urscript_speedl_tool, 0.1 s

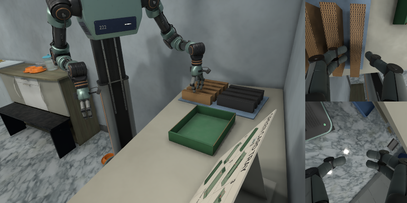R -347 440 806, 11 95 -28, 25 -30 -92, 40, tips 0 -29 130, 12 28 131, -12 28 131. L 227 451 1084, 1 100 1, -66 1 -75, 40, tips 0 29 146, 12 -28 146, -12 -28 147. Base. Camera 547, -4 43 90, 100 9 0

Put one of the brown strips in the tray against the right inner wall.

speedl(in_tool([0.000, 0.000, 0.000, 0.00, 0.00, 0.00]), a=5) # right
rq_move(175) # right
set_thumb([0.000, 0.000, 0.000]) # right
set_index([0.000, 0.000, 0.000]) # right
set_middle([0.000, 0.000, 0.000]) # right
speedl(in_tool([-0.003, 0.002, 0.060, -0.01, 0.00, -0.05]), a=5) # left
rq_move(174) # left
set_thumb([0.000, 0.000, 0.000]) # left
set_index([0.000, 0.000, 0.000]) # left
set_middle([0.000, 0.000, 0.000]) # left
set_base([0.000, 0.000, 0.00])
